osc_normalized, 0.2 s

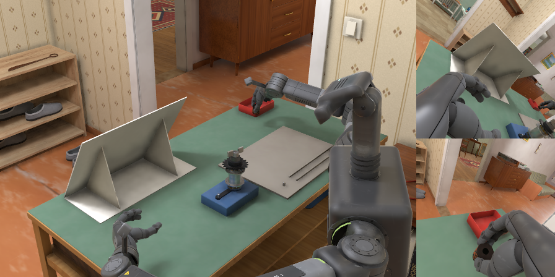R 374 -801 96, 30 -18 -94, 16 -96 23, 20, tips 14 28 125, 24 60 126, 6 65 126, -10 43 56, -22 41 51. L 552 39 149, -42 -89 -15, -91 42 0, 55, tips 15 -12 124, 24 -81 126, 6 -81 125, -10 -40 66, -22 -39 59. Base. Camera 177 1050 991, 18 -85 -49, -98 -21 0

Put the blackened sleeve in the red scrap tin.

[0.015, -0.243, -0.018, -0.093, -0.018, -0.031, 0.91, 0.000, 0.000, 0.000, 0.000, 0.000, 0.000, 0.000, 0.000, 0.000, 0.000, 0.000, 0.000, 0.000, 0.000, 0.000, 0.000, 0.000, 0.000, 0.000, 0.000, 0.000, -0.13, 0.000, 0.000, 0.000, 0.000, 0.000, 0.000, 0.000, 0.000, 0.000, 0.000, 0.000, 0.000, 0.000, 0.000, 0.000, 0.000, 0.000, 0.000]
